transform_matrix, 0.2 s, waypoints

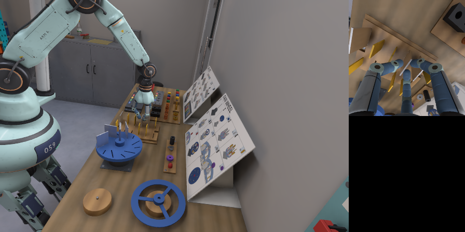R 408 250 70, 0 0 -100, 99 10 0, 18, tips 0 -18 147, 15 9 146, -15 8 146. Base. Camera 607 -606 569, -4 88 -47, 98 12 14
matrix: -0.102 0.995 0.000 0.408 0.995 0.102 0.000 0.250 0.000 0.000 -1.000 0.070; gripper: 0.018; thumb: 0.000 -0.018 0.147; index: 0.015 0.009 0.146; middle: -0.015 0.008 0.146
base: 0.000 0.000 0.000

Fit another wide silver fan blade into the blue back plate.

matrix: -0.102 0.995 0.000 0.408 0.995 0.102 0.000 0.250 0.000 0.000 -1.000 0.071; thumb: 0.000 -0.017 0.146; index: 0.014 0.009 0.146
